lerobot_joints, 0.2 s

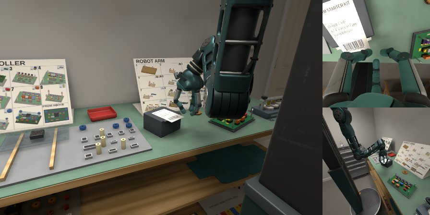R joints 33 0 119 41 -113 102, 358 -107 105, 4 -8 -100, -46 -89 5, 23, tips 0 -20 152, 17 10 152, -17 10 152. Torso joints 796. Base. Camera -170 290 365, 83 -43 -36, -45 -89 3
{"j1.pos": 32.7, "j2.pos": 0.3, "j3.pos": 119.4, "j4.pos": 41.1, "j5.pos": -113.5, "j6.pos": 102.2, "grip.pos": 16, "thumb_x.pos": 0.0, "thumb_y.pos": -20.0, "thumb_z.pos": 152.2, "index_x.pos": 17.0, "index_y.pos": 9.8, "index_z.pos": 152.1, "middle_x.pos": -17.2, "middle_y.pos": 9.9, "middle_z.pos": 152.3, "t1.pos": 795.7, "forward.pos": 0.0, "left.pos": 0.0, "turn_left.pos": 0.0}

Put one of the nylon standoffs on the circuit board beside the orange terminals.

{"j1.pos": 21.2, "j2.pos": -3.3, "j3.pos": 123.1, "j4.pos": 42.3, "j5.pos": -112.4, "j6.pos": 111.5, "grip.pos": 15, "thumb_x.pos": 0.0, "thumb_y.pos": -20.1, "thumb_z.pos": 152.2, "index_x.pos": 16.9, "index_y.pos": 9.9, "index_z.pos": 151.7, "middle_x.pos": -16.6, "middle_y.pos": 10.0, "middle_z.pos": 151.6, "t1.pos": 795.7, "forward.pos": 0.1, "left.pos": 0.0, "turn_left.pos": 0.0}
